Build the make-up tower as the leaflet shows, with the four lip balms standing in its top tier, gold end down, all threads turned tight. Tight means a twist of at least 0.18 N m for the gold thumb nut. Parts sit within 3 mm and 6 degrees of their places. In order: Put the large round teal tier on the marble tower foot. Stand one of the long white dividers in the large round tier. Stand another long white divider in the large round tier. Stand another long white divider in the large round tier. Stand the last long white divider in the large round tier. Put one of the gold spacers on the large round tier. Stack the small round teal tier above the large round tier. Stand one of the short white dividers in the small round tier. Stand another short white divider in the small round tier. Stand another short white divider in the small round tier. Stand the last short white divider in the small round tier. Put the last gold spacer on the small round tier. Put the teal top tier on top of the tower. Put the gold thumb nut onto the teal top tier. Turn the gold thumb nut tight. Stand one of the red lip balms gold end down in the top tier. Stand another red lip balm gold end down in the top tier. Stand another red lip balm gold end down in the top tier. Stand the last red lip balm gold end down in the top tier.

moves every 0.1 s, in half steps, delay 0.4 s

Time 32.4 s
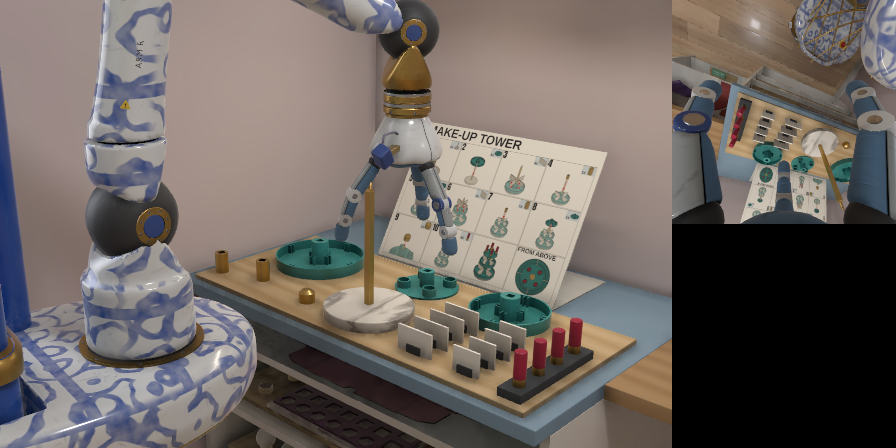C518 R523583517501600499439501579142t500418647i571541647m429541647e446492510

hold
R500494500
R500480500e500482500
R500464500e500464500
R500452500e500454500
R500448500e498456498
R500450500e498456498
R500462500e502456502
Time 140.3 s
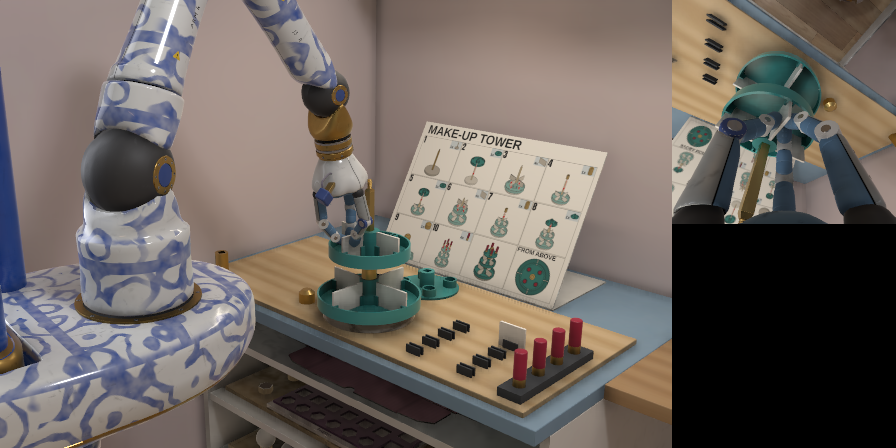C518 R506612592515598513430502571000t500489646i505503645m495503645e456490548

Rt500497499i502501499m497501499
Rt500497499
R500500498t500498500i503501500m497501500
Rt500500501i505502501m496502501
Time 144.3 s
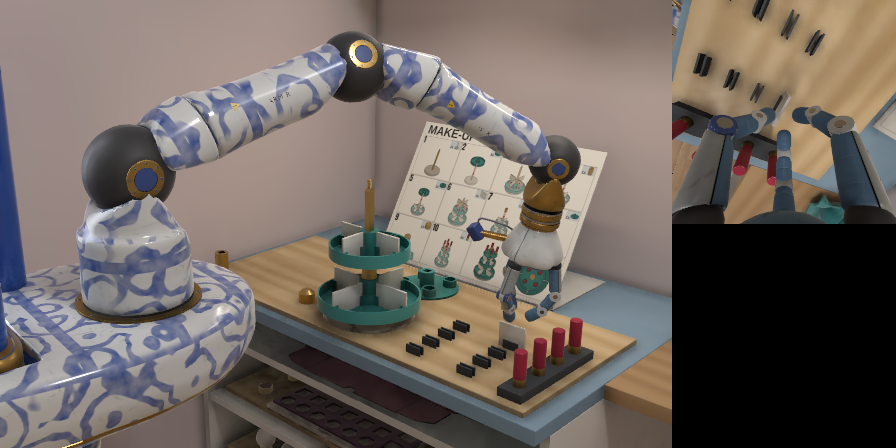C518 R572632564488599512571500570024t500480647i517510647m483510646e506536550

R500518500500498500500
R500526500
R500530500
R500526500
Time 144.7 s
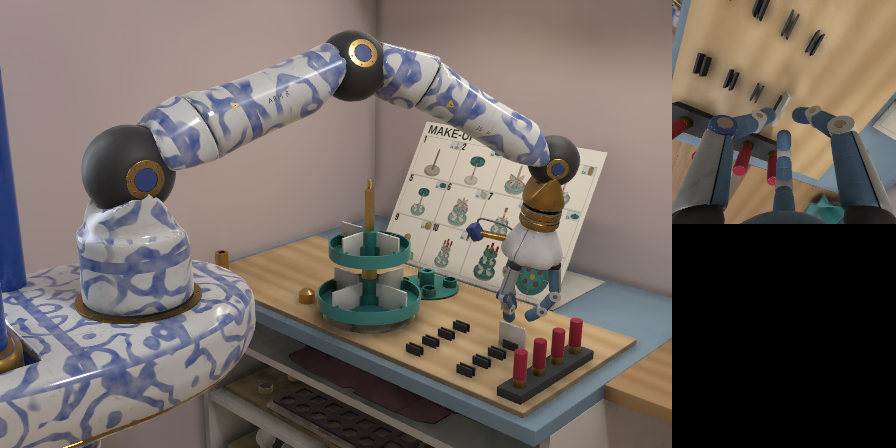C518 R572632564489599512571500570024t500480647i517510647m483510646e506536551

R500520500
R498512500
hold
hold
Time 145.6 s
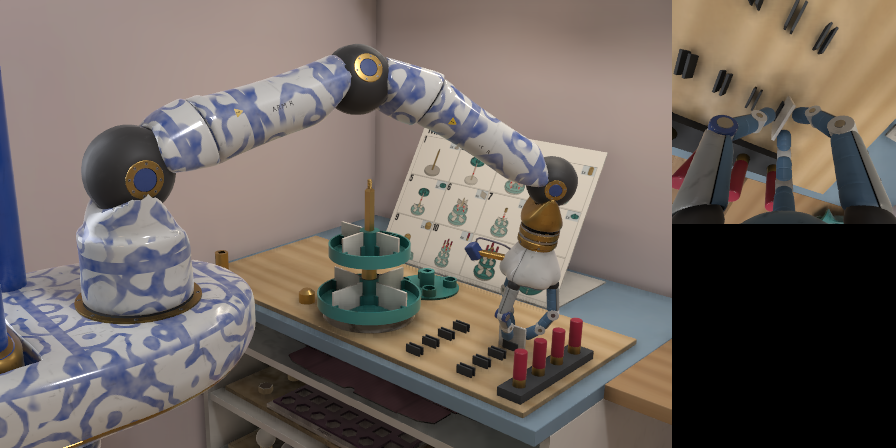C518 R572640564488599512570500571024t500480647i517510647m483510646e507540551

Rt500505500m504497500
Rt500505500i495497500m504497500
Rt500500499i495497500m505497500
Rt500500499i499499499
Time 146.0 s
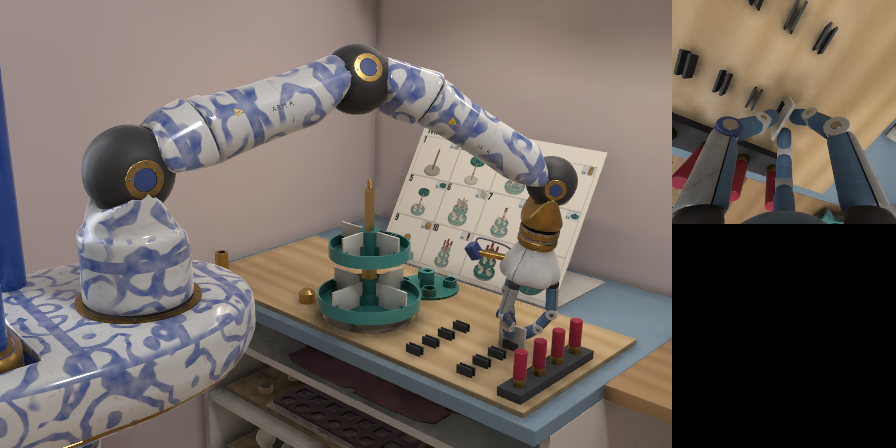C518 R572640564488599512570500571015t500485647i513508647m487508646e507540551

Rm506497499
Rt500502499i497498498m502499498
Rt500512494i485491491m512492491
Rt500521488i474484481m522486482
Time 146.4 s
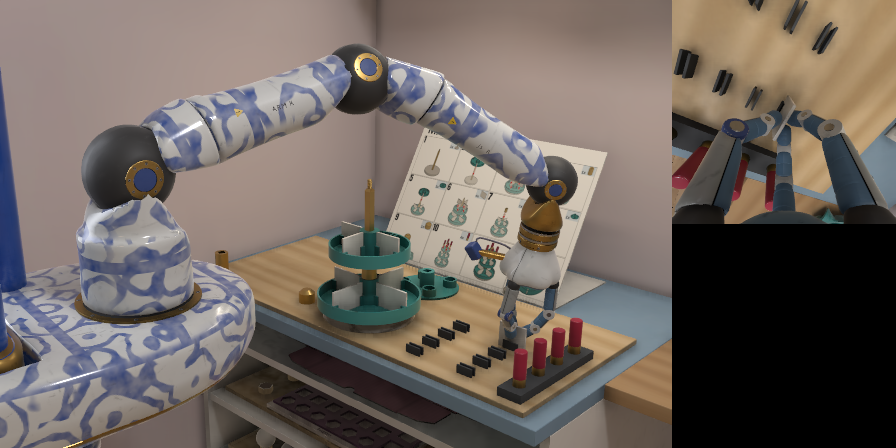C518 R572640564488599512570500571007t500488647i509506648m490506647e507540551

Rt500527482i470481473m529482474
R500496500t500526483i472482475m529483474
R502482500t500525484i471483474
R500466502500498500500
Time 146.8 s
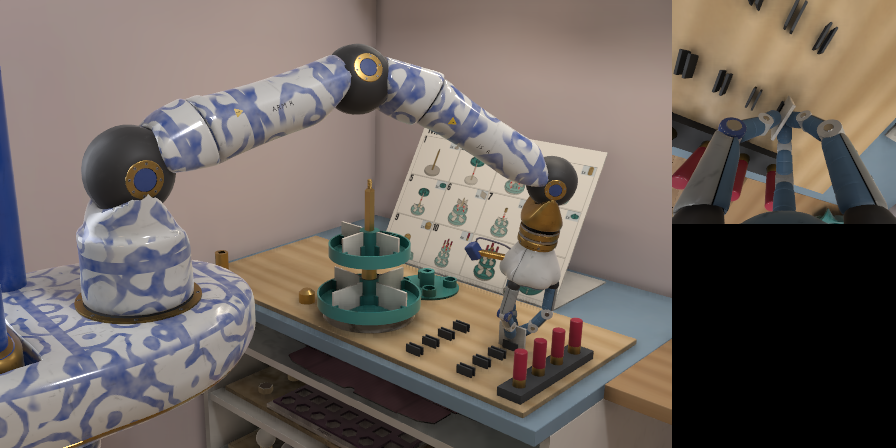C518 R572640564488599512570500571003t500488646i507505646m494504646e507540551

R492446510500488500500
R482434518500476500500
R476432526500468500500
R470436532500464500500
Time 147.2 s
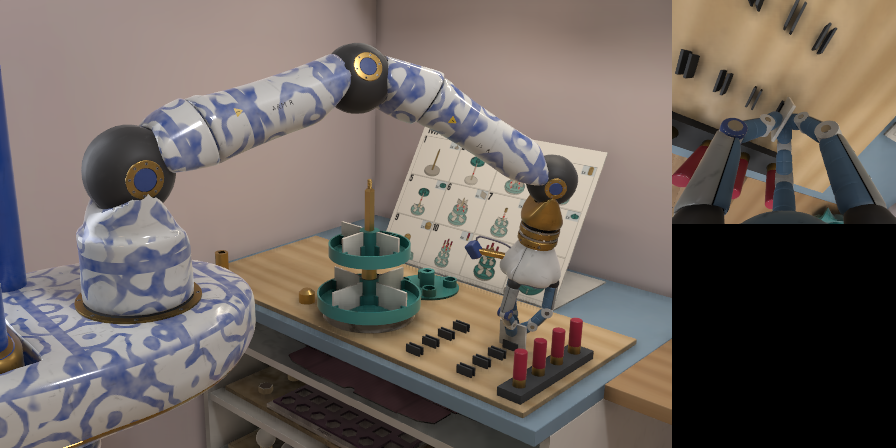C518 R572639564488599512570500571000t500490646i505504645m495504645e507539550

R470442538500460502500
R468444538500460502500
R470446540500460500500e472476520
R468446542500460500500
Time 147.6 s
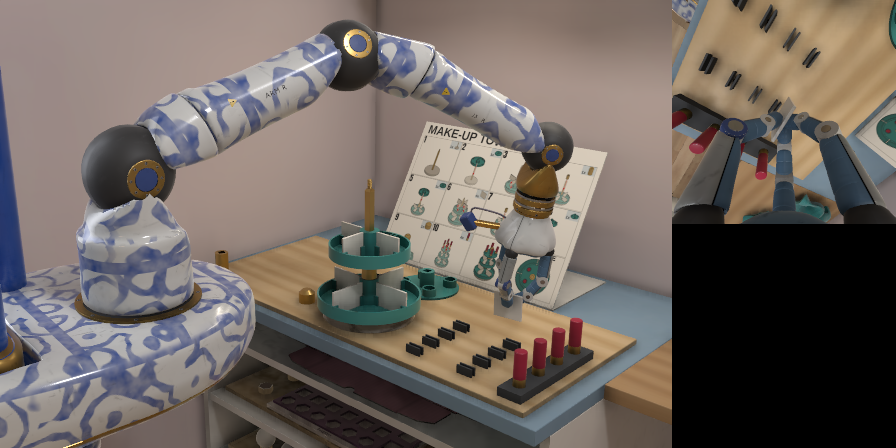C518 R569626567487599510559499580000t500490646i505504645m495504645e503531551

R464448548498460502500
R464448550498460502500
R461450556500460500500
R459452560500462500500
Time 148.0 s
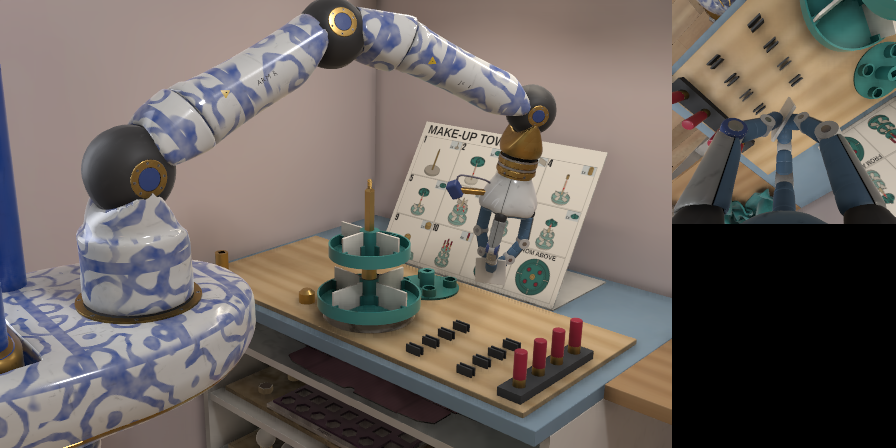C518 R563615575485599506534499594000t500490646i505504645m495504645e498524554

R455456562500460500500
R453464562500460502500
R449472556500460500500
R448482550500462500500
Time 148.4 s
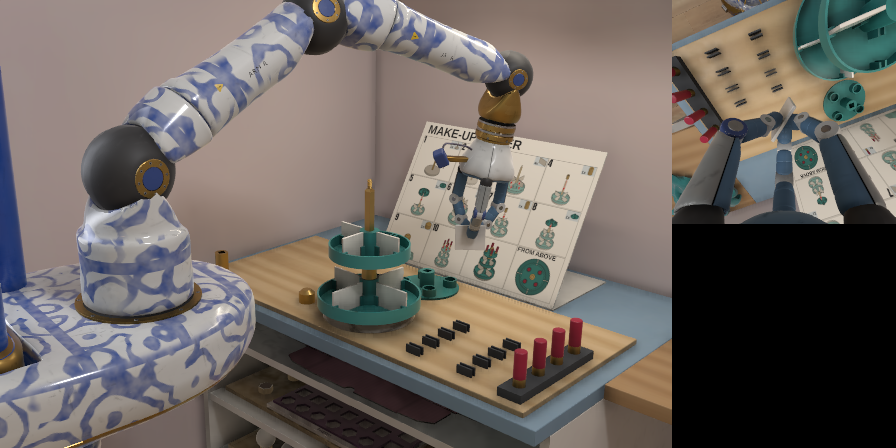C518 R555604585484599501506500600000t500490646i505504645m495504645e492520558

R446492542500462500500
R446500534500462502500
R446508528500460502500e464488516
R446516522500460500500
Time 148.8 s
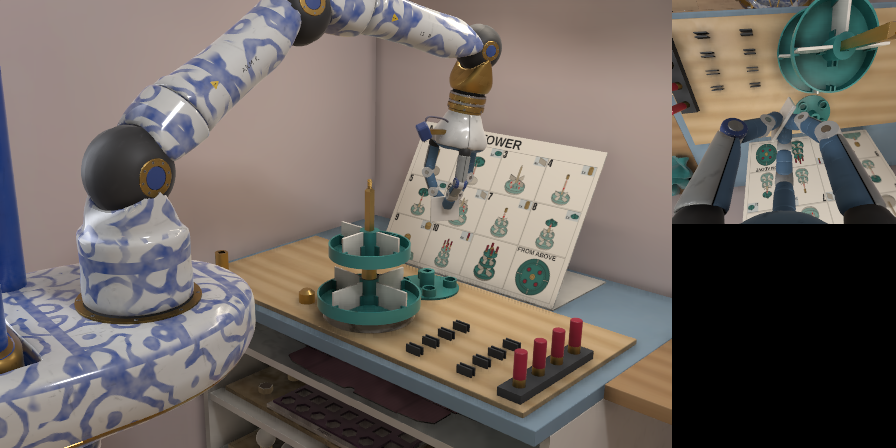C518 R545596598484599496478500597000t500490646i505504645m495504645e486517562

R446524520500462500500
R448532514500464500500
R462536508500474500500
R480530504500486500500
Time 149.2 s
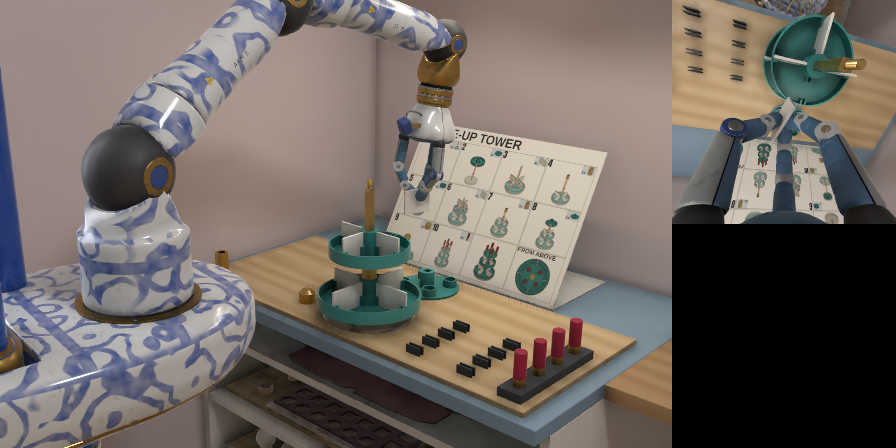C518 R534596605485599491451500587000t500490646i505504645m495504645e479515565

R492518502500494500500
hold
hold
hold
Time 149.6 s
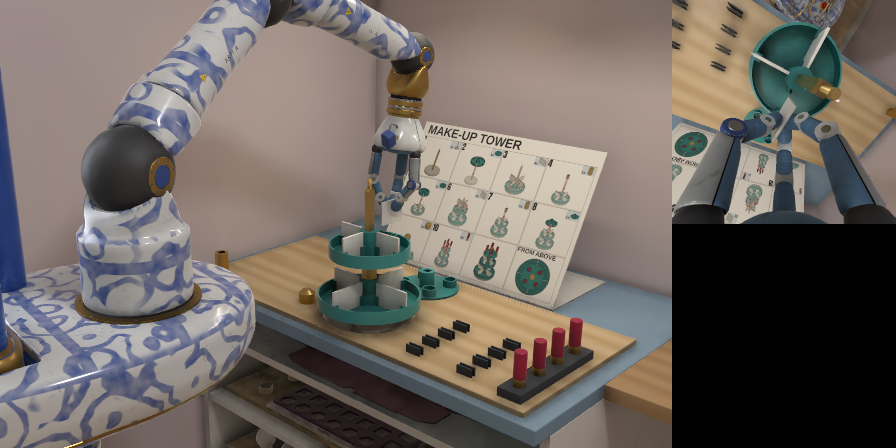C518 R524602609488599488431501573000t500490646i505504645m495504645e473512567

hold
R498504498498500502500
R496508496496498502500
R496512496
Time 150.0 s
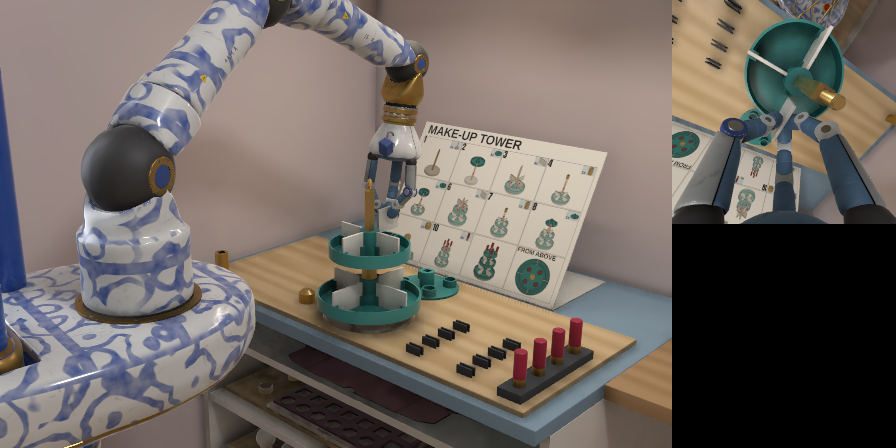C518 R523605609489599488429501571000t500490646i505504645m495504645e473513568

R496510496498498500500
R498508498
R500508498
R500508500
R500508500
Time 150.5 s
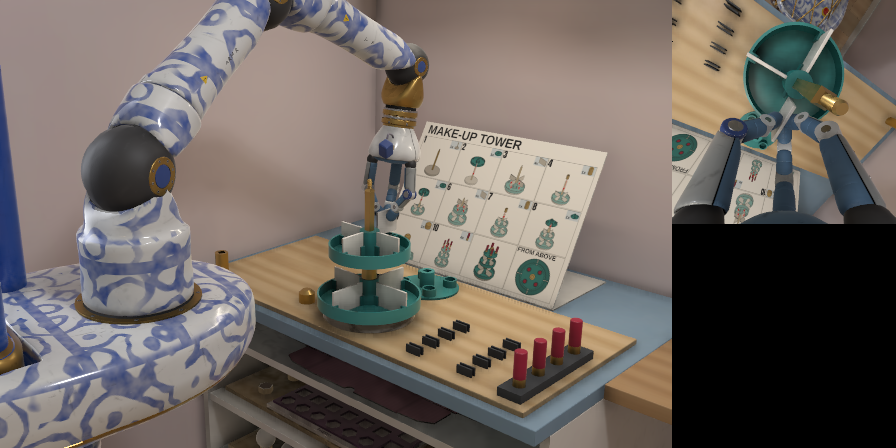C518 R523606608488598486429501570000t500490646i505504645m495504645e473514568

R500510500
R500512500
R500508500
hold
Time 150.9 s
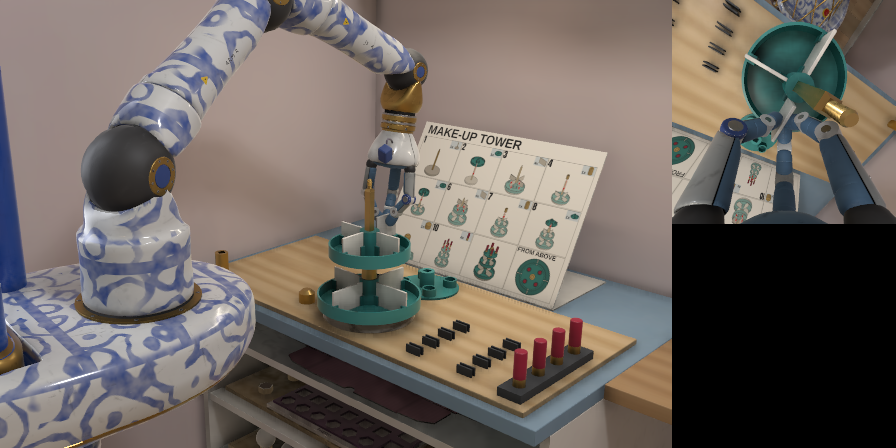C518 R523608608488598485428502570000t500490646i505504645m495504645e473514569

hold
R500504500
R500510500
R500512500
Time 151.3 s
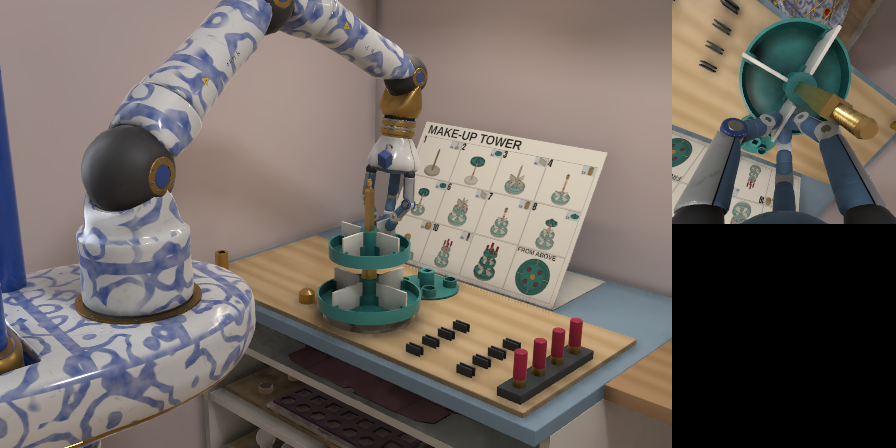C518 R523610608488598485428502570000t500490646i505504645m495504645e473515569

R500510500t500519489i477486482m522487482
Rt500507497i492495495m508495495
R500502500t500499500i501500500m499500500
Rt500499500i501501500m499501500
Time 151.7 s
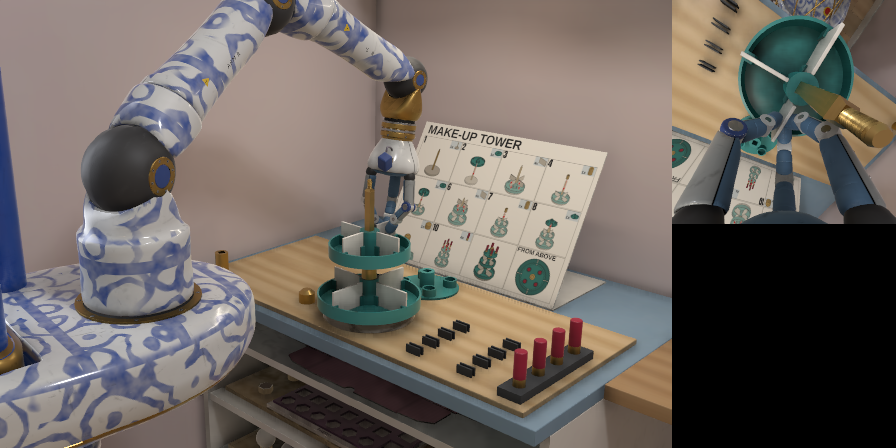C518 R523611608488598485428502570000t500490646i505504645m495504645e474516569

Rt500498500i501501500m499501500
Rt500498499i501501499m498501499
Rt500497499i503501499m497501499
Rt500497499
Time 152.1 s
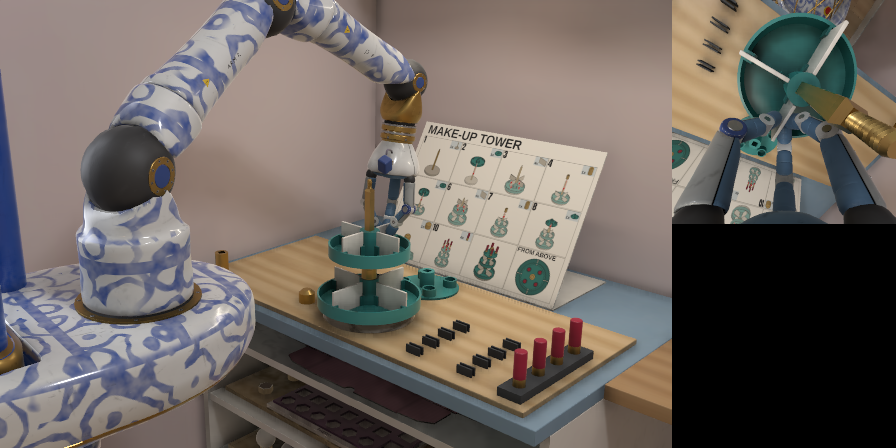C518 R523612608488598485428502570003t500488646i506505646m493505646e474516570

Rt500498500i503501500m497501500
Rt500500501i504502501m497502501
R500496500t500497501i507503501m494503501
R500482500t500491501i511505501m490506501
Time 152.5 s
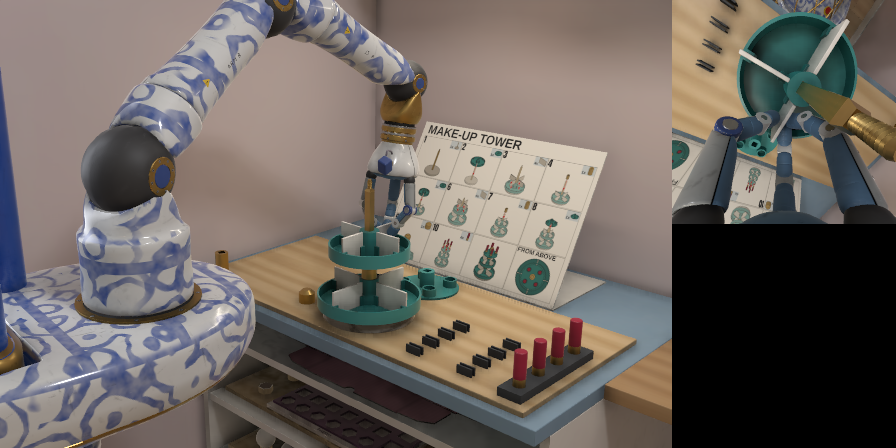C518 R523613608488598485428502570008t500485646i508506645m491506645e474516570

R498464502t500487500i513507501m487507501
R490442506
R482428510
R468428516502500500500t500498500i503502500e470470492
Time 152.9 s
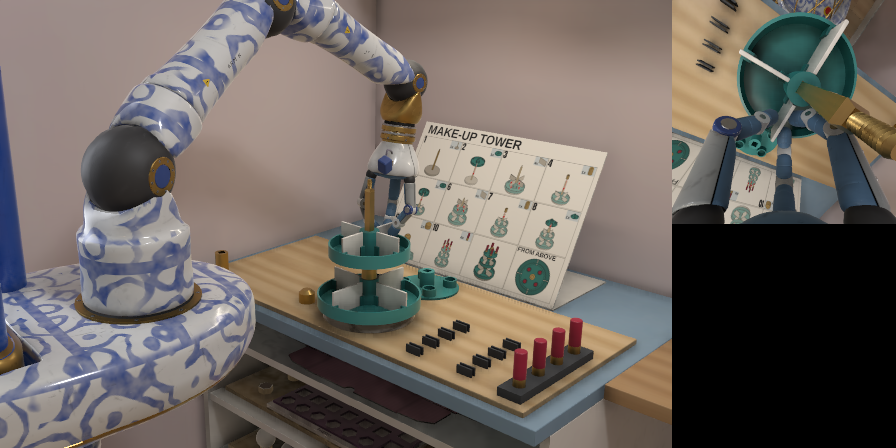C518 R523612608488598485428502570016t500483646i513508646m487508646e474516570

R456440524502502502500
R440462531504502502500
R430480539504502500500
R416502545506502500500
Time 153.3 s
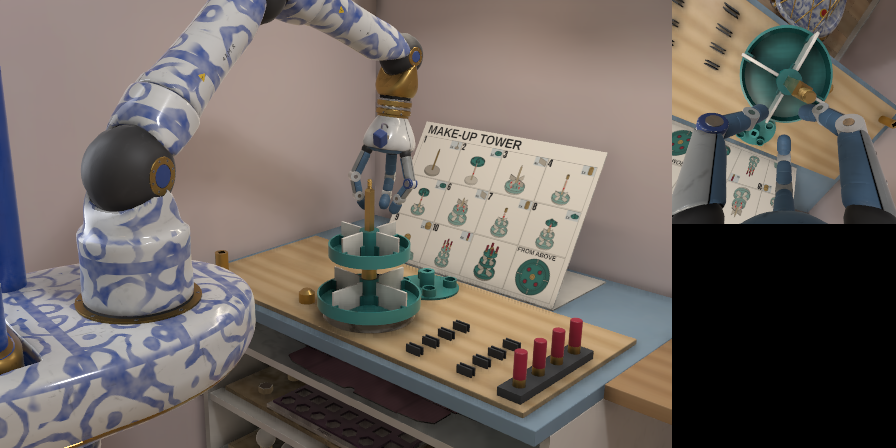C518 R520600610488598486429502570041t500471646i524514647m475514647e471511567

R408518551506504502500
R406532551506504502500
R408540551508504500500
R408548549508504500500e458508522
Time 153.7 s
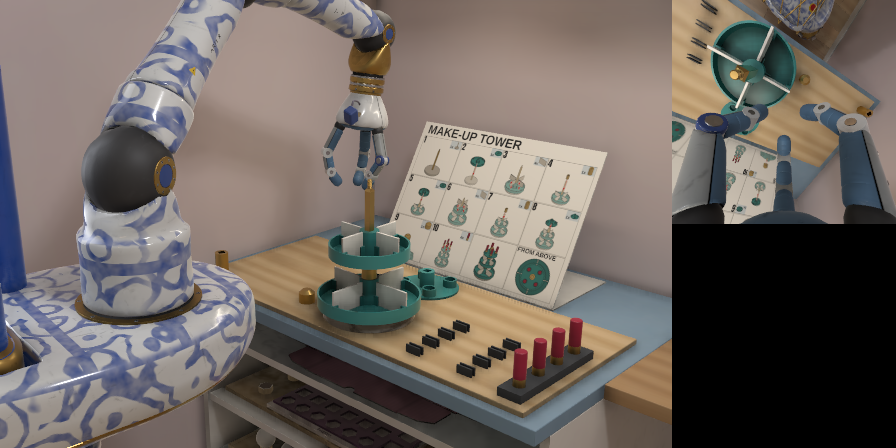C518 R507593617488599489430499571042t500471646i525515646m475514647e464506566

R410552547508504500500
R414554545510504500500
R418552543512506502500
R420550543514508502500
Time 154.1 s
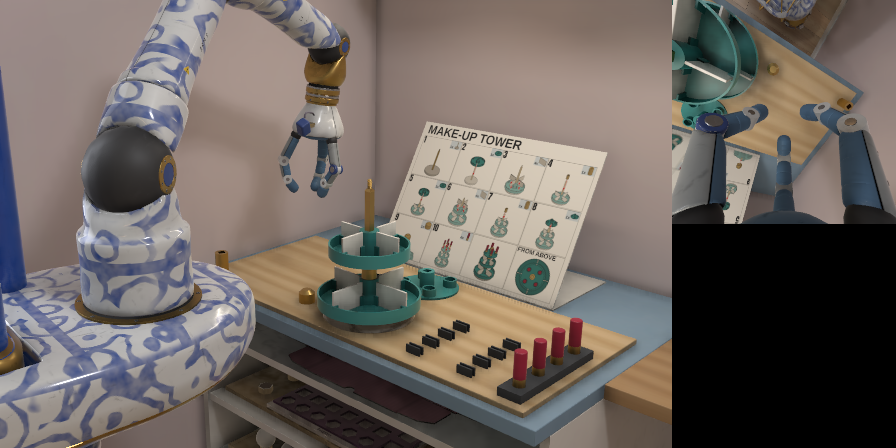C518 R488600628487599494432495573042t500471646i525515646m475515647e456505569

R422552543516508500500
R420554545516506500500
R418558545514506500500e462526524
R424562543512506500500e460534528
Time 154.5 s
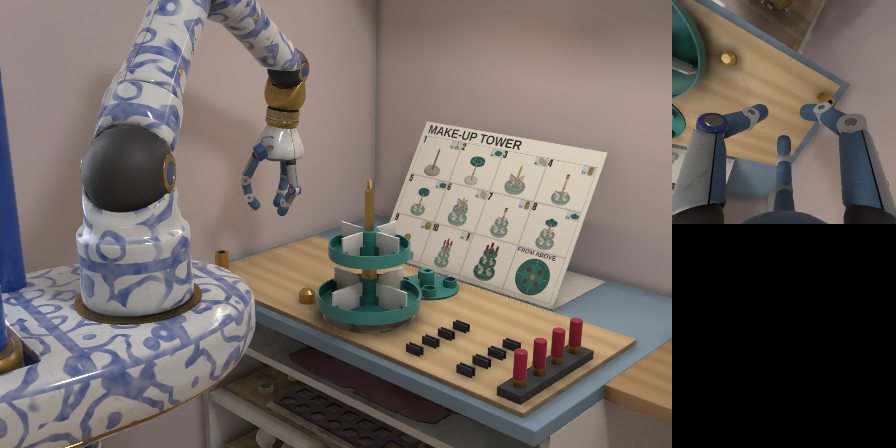C518 R470611638487599502434490575042t500471646i525515646m475515647e448508573

R434564537510506498500
R458552526508504500500
R476538514
R492520504504500500500
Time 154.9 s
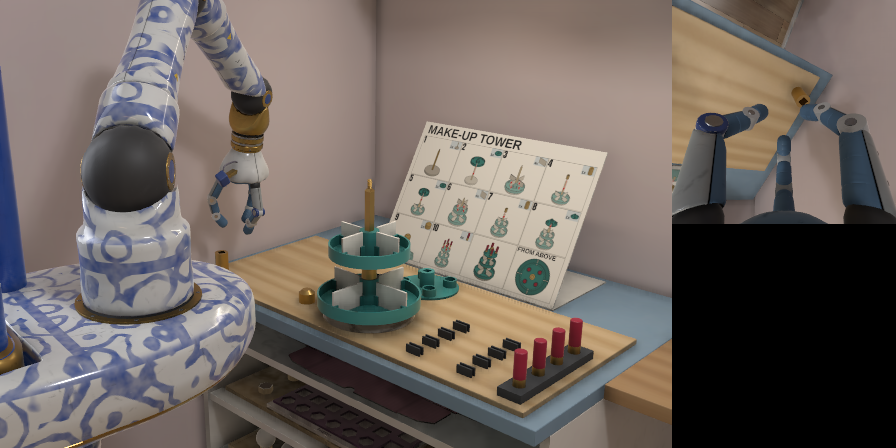C518 R453623648487598512438482576042t500471646i525515646m475515647e441512577

hold
hold
R502498500
hold
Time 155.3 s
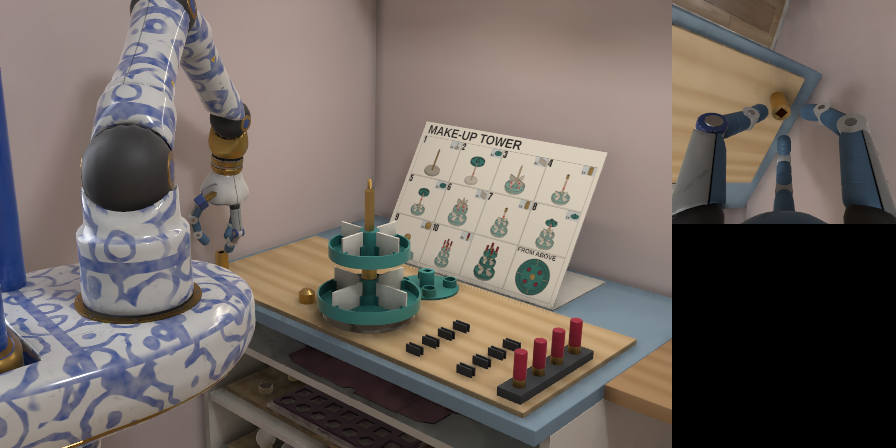C518 R445633653487598516440479577042t500471646i525515646m475515647e436519582

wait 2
R502514500
R502530502500502500500
R502536502
R500532500
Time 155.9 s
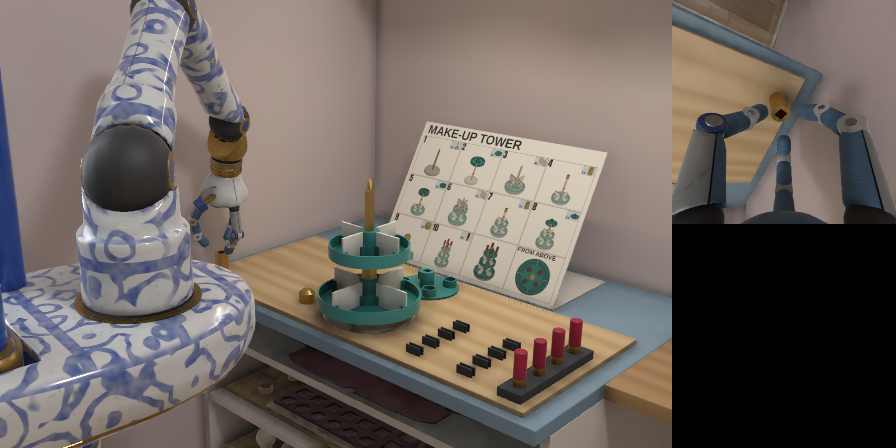C518 R445633653488598517439479577042t500471646i525515646m475515647e436519582

R500518500
hold
hold
Rt500502500i498498500m502499500
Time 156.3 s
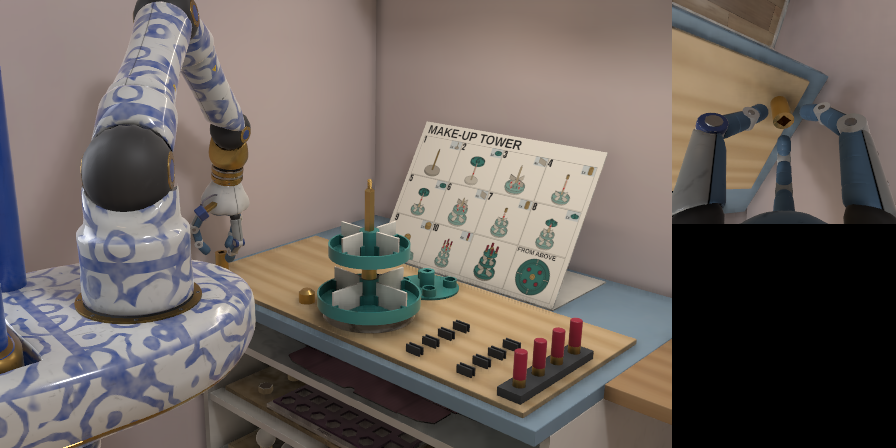C518 R445638653488598517440479577042t500471646i525515646m475515647e437522584

Rt500508500i493496500m507496500
Rt500505500i497498500m503498500
Rt500507497i491494496m510494496
Rt500501500i498499500m502499500
Rt500503501i497498501m503498501
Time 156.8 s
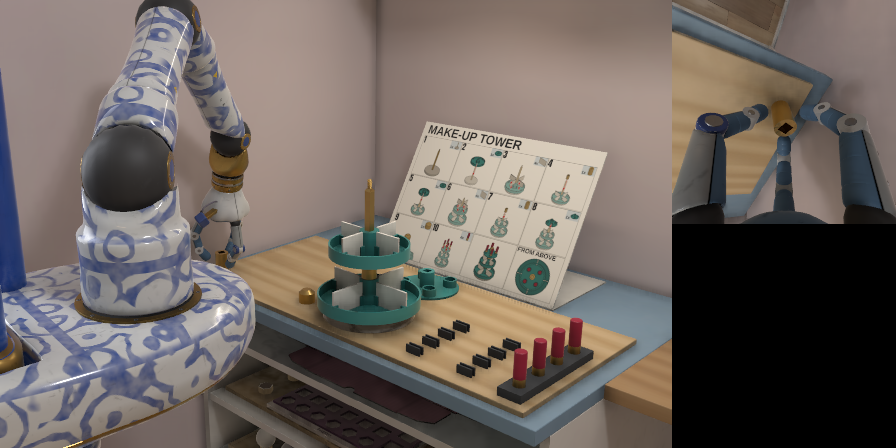C518 R445640653488598517440479577042t500471646i525515646m475514647e437524585

Rt500501502i502501502m501499502
Rt500503501i503502501m503498501
Rt500507497i491495496m509495496
Rt500515493i479488489m519489489
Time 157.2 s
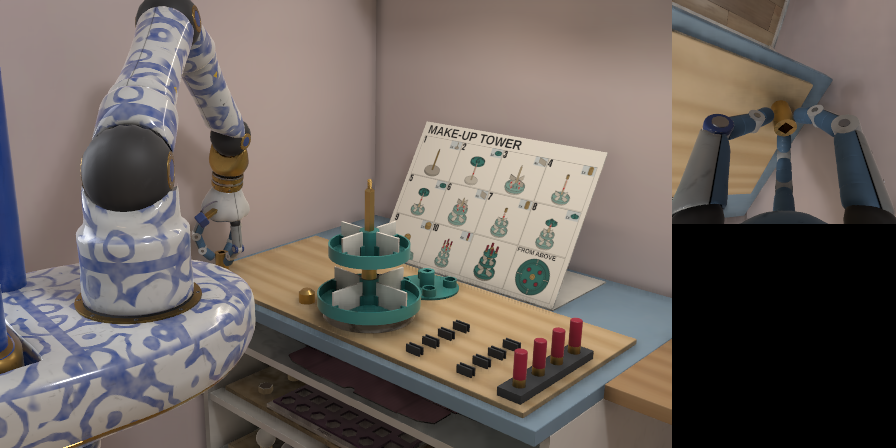C518 R445640653488598517440479577025t500479645i518510645m483510645e437524585

R500498498t500512494i482490491m516491491
R502484498500502500500t500510496i485492493m514493493
R506464496500504500500
R518440486500510500500i486492494m513494493
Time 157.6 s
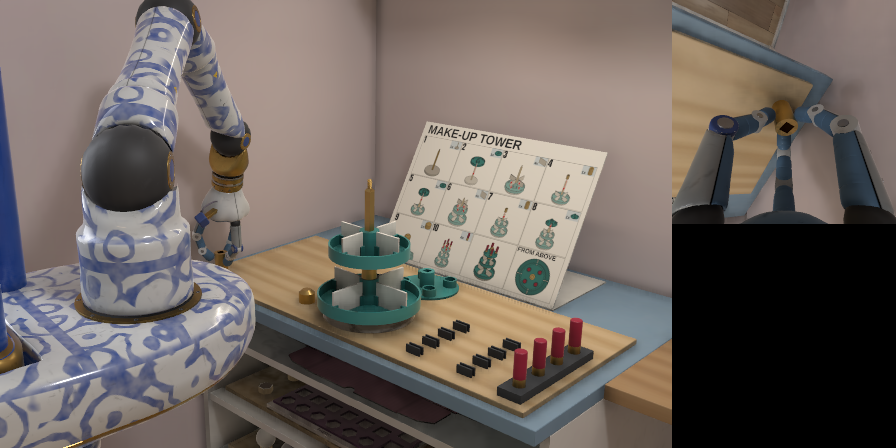C518 R445640653488598517440479577024t500481647i519511647m484509647e437524585

R532422474500518500500t500509496i487492494
R546412462498526500500i487493494m512494494
R554410456498532500500
R558412455500534500500i486492493m513494493e496438448
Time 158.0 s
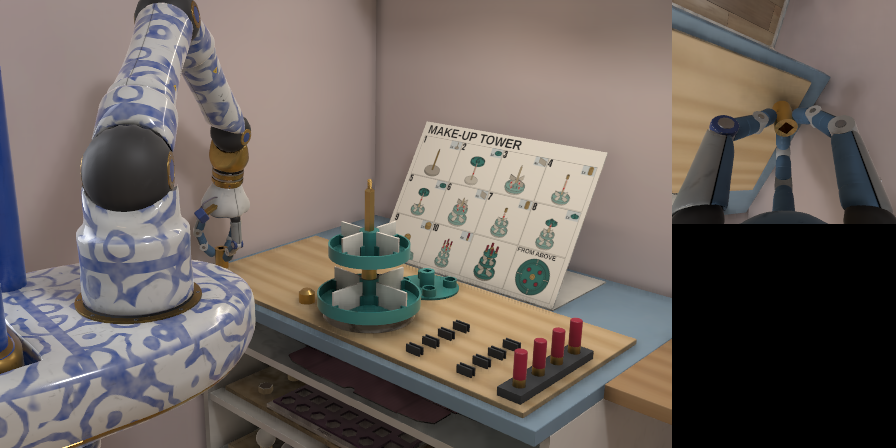C518 R445637653488598518441479578021t500482646i517510646m485508646e437522583

R560414453500534500500
R560414453498534500500
R562416453498534500500m512495494
R564418451498534500500
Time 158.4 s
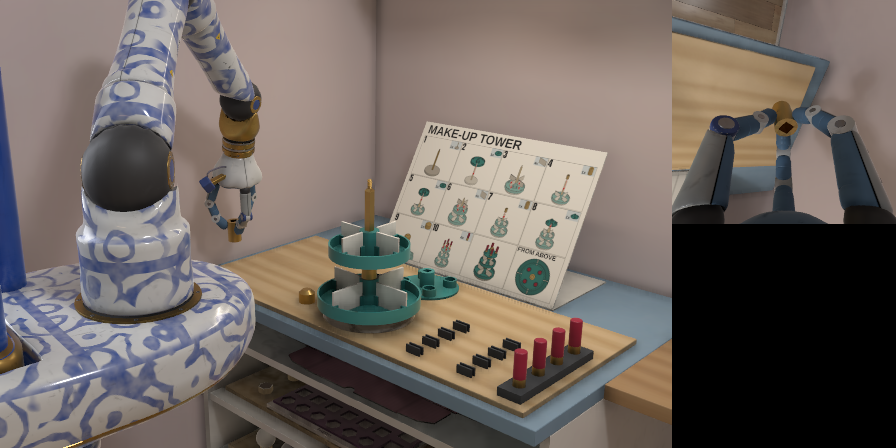C518 R454620646491598519455479587021t500482646i517510646m485508646e438508574

R566420449498534500500
R568422449498534500500t500508496i487493494m511495495
R568424449498534500500
R573430445498534500500e502476458
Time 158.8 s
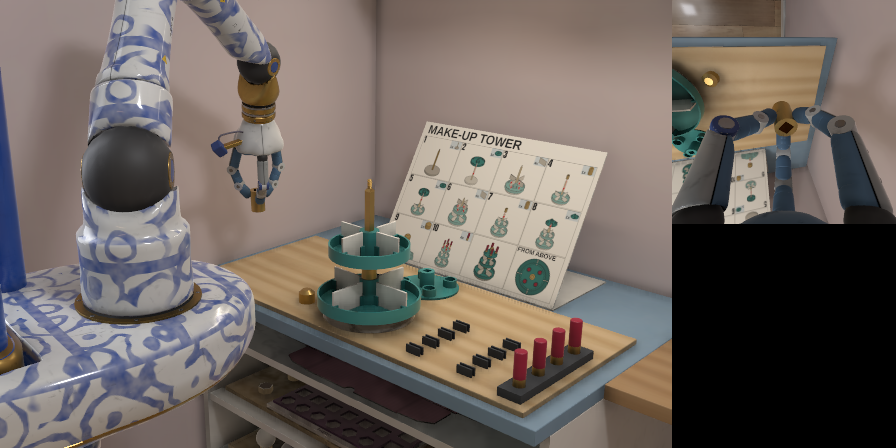C518 R467602636496598521478478595021t500482646i517510646m485508646e438496562

R577438443500534500500t500509496m512494494
R581446441500536500500i486492493
R585454437498536500500
R587466435498536500500
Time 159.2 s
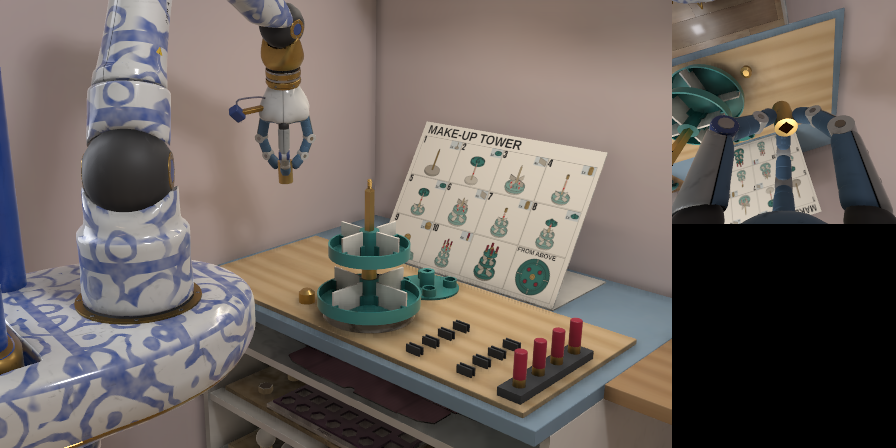C518 R481586625501598521501479598021t500482646i517510646m485508646e440489551

R587480435498536498500
R575498443498532498500
R556514457500524500500
R534524474500514500500
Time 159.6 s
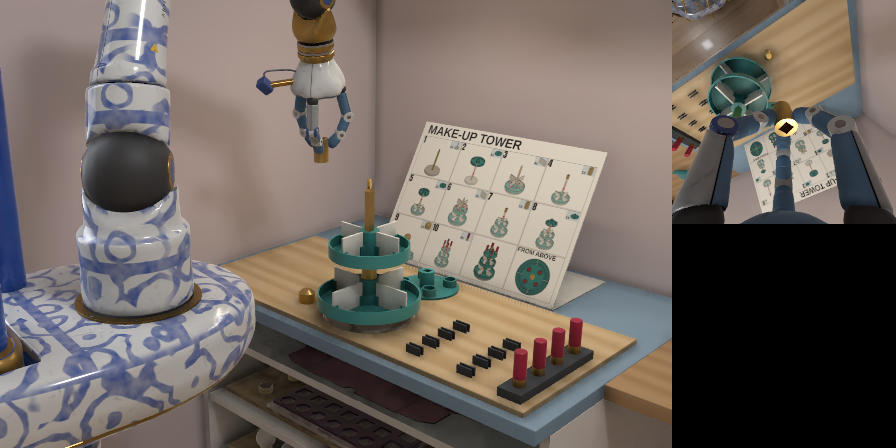C518 R497575613506598521526478594021t500482646i517510646m485508646e442485544

R518526486500508498500
R506518494
hold
hold
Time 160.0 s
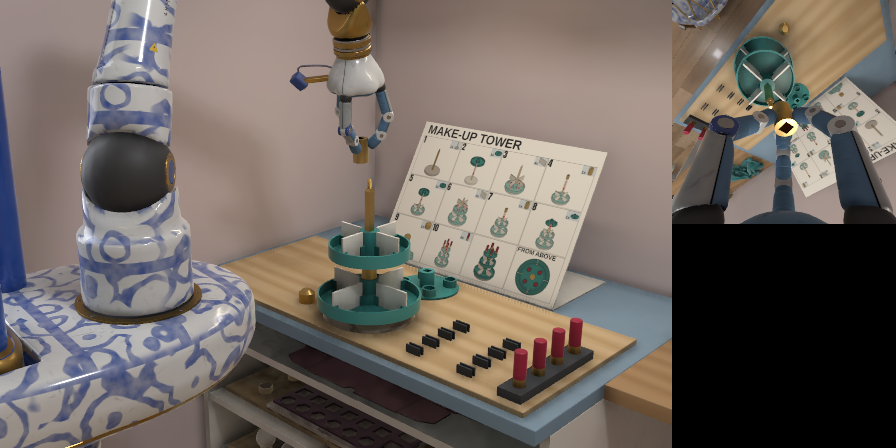C518 R513574601510598519546479586021t500482646i517510646m485508646e446485542

hold
hold
R502506500498504506500e502508518
R504512500496508510500
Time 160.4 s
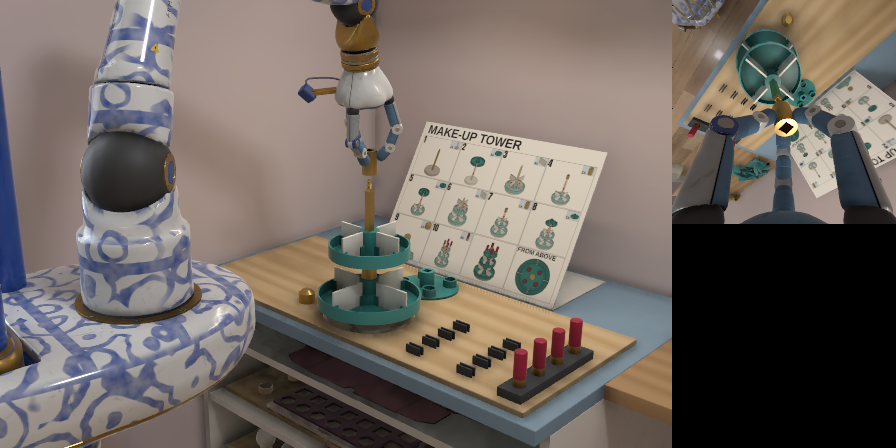C518 R515577599512598518549478584021t500482646i517510646m485508646e447485543

R504520502
R502522500498504504500
R500524498
R500526498500500500500
R500526500
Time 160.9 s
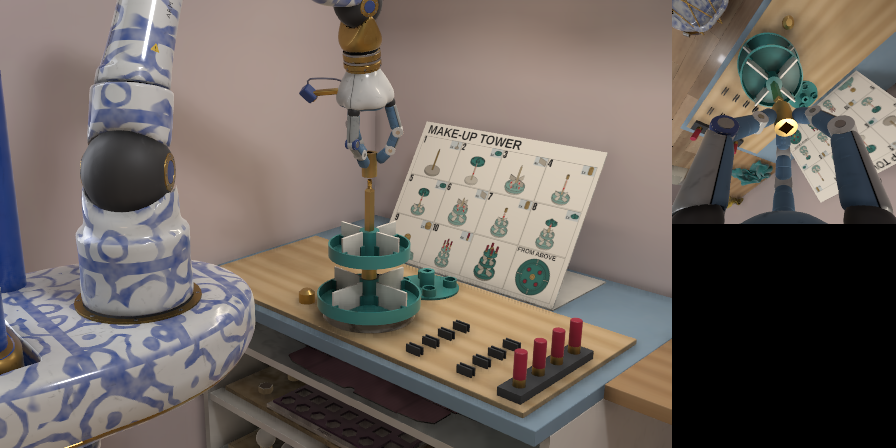C518 R515579599508598517552482583021t500482646i517510646m485508646e447487546

R500528500i486491492
R500540500
R500552498
R500554500
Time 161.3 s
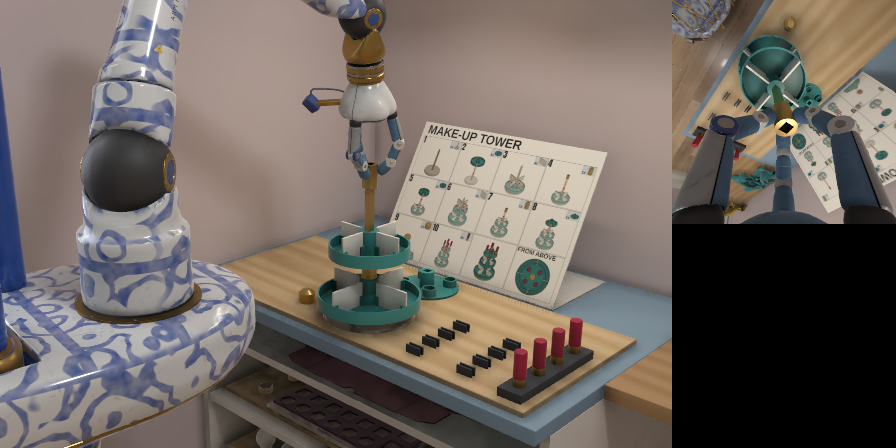C518 R515584599507599515554483583021t500482646i517510646m485508646e448488549

R500548500
R500540498
R500528498
R500514498
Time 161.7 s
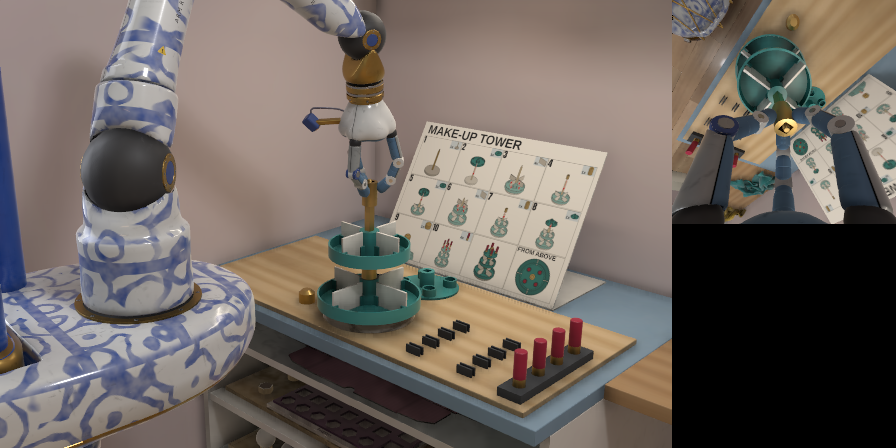C518 R515592599507599516553483583021t500482646i517509646m485508646e450490552

R500504500
Rt499510496i485491492m513494494
hold
hold
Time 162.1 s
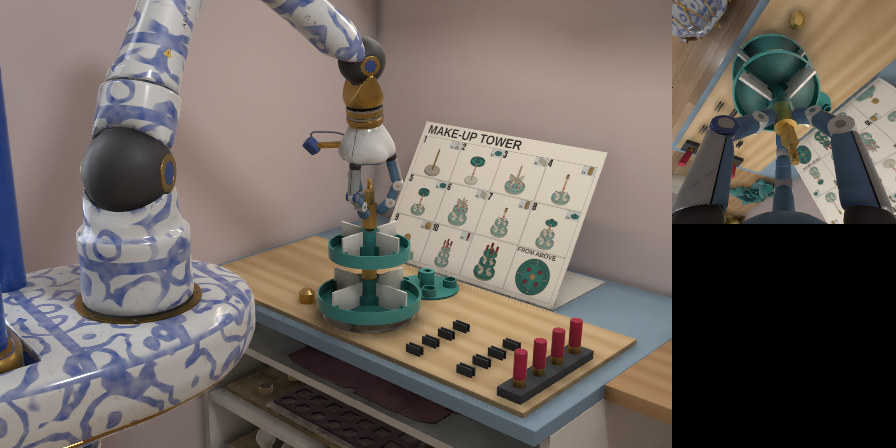C518 R515601599507599516553483583021t500482646i517509646m485508646e453493556

R500502500
R502504500t499507497i489494495m509496496
R502504500t500502499i496498499m503499499
R500502500t500499500i501500500m499500500
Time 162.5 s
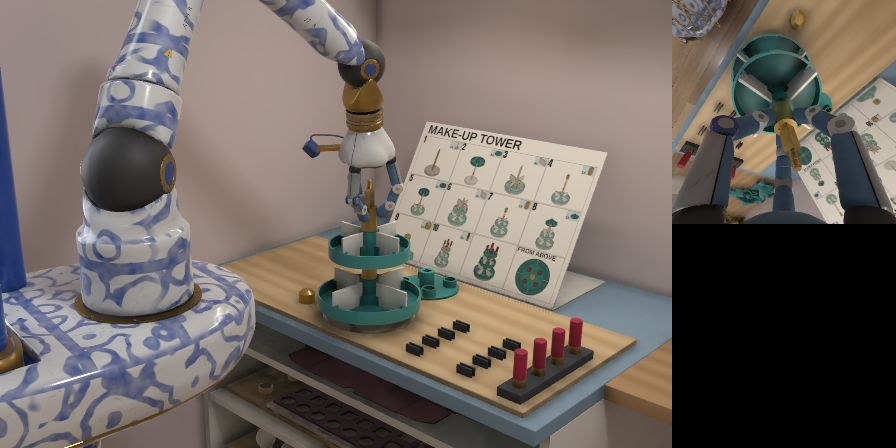C518 R515602599507599516553483583021t500482646i517509646m485508646e453493556

Rt500499500i501500500m499501500
Rt500498500i501501500m498501500
Rt500497500i501501500m498501500
Rt500496500i503502500m496502500
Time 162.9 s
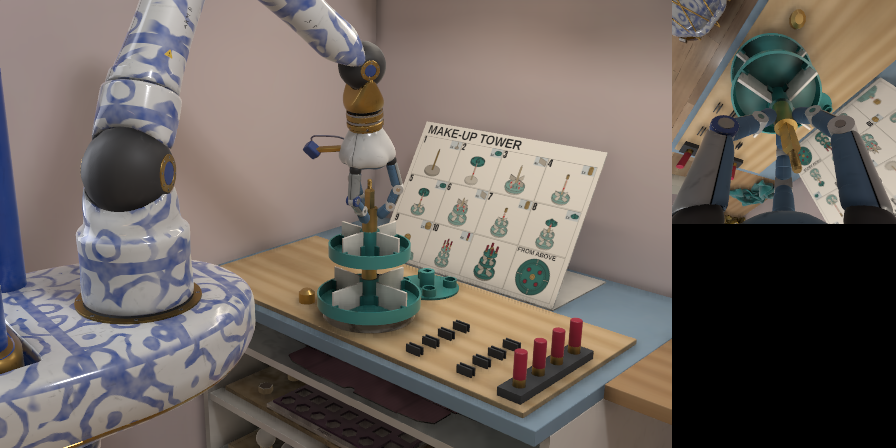C518 R515602599507598516553483583022t500481646i518510647m484508646e453493556

Rm497502500
Rm497502500
Rt500499500m498502500
R500496500t500497500i501501500m497503500
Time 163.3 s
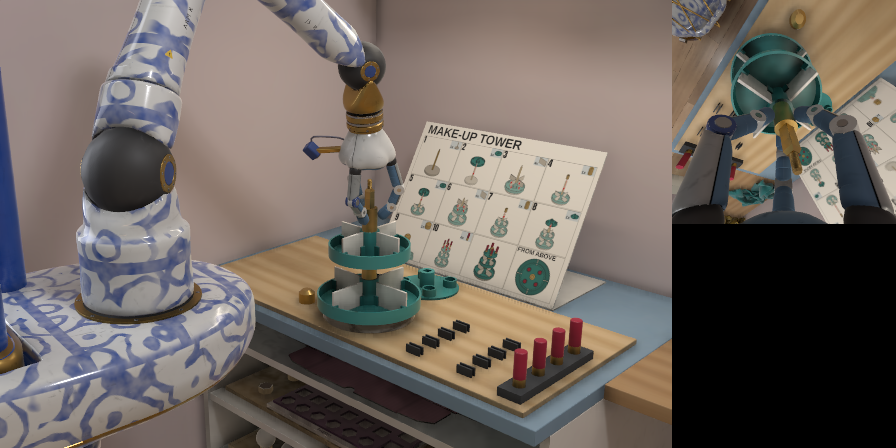C518 R515602599507598516553483583027t500478646i519511647m482509646e453493556

R500482500t500494500i504503500m495504500
R502462500e486490490
R504434502e480484480
R504414506e480480474
R512406512
